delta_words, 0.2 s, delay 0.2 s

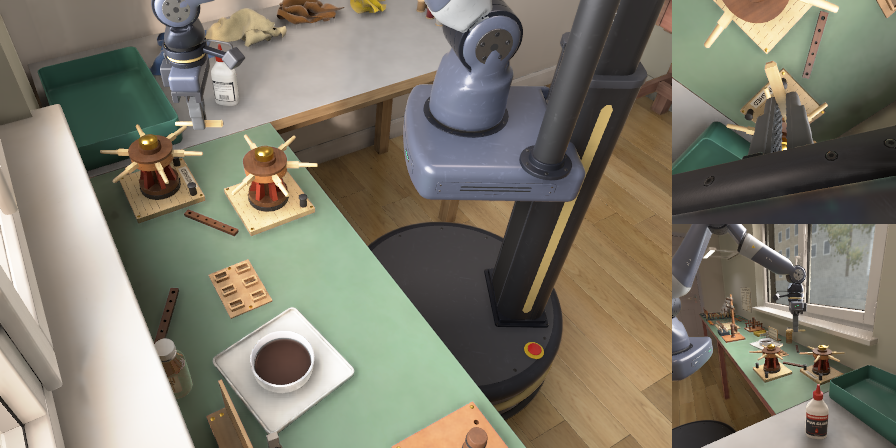R -239 627 867, 0 100 0, 2 0 -100, 8. Base. Camera 833, 0 72 70, 100 -1 0

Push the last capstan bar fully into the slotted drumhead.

R right 11 down 83 away 5 cw 3 close 8 B500500500
